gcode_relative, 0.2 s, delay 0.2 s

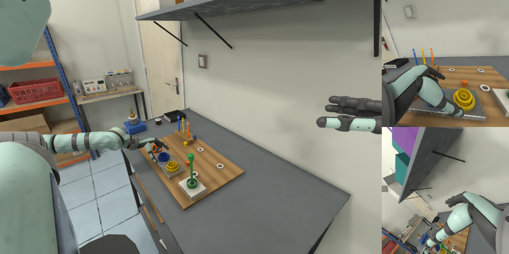R 424 -160 452, -16 99 -5, 99 15 -6, 81, tips 13 -10 103, 18 89 104, 3 90 105. L 415 352 92, 35 -59 -73, -91 -39 -12, 52, tips 13 5 105, 13 -83 105, 6 -37 62. Base. Camera 147 -207 548, 54 69 -48, 78 -63 -3

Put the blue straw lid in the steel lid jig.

T2 G91 G1 X5.3 Y-8.0 Z-9.4 A0.0 B0.0 C0.0 S49.3
T2 M100 (thumb) 0.0 -2.9 0.0
T2 M100 (index) -0.1 1.7 0.0
